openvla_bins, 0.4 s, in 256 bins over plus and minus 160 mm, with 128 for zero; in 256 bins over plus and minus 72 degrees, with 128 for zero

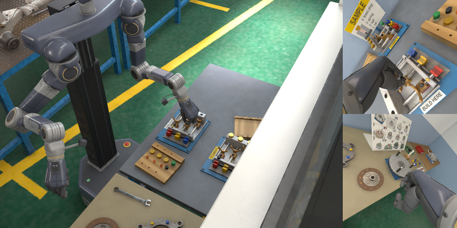R -396 289 1321, 2 70 71, 8 71 -70, 10, tips 18 29 106, 18 65 108, 6 43 74, -10 40 66, -21 39 59. L 78 41 1778, -6 56 83, -70 -61 36, 0, tips 15 -35 125, 16 -57 127, 6 -43 74, -10 -41 66, -22 -39 60. Base. Camera 1358, -2 -70 -71

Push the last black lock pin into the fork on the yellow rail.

128 128 128 128 128 128 28 128 128 128 128 128 128 128 128 128 128 128 128 128 128 128 127 127 128 121 130 126 0 129 120 124 129 135 125 128 128 125 128 128 126 129 128 126 128 128 128
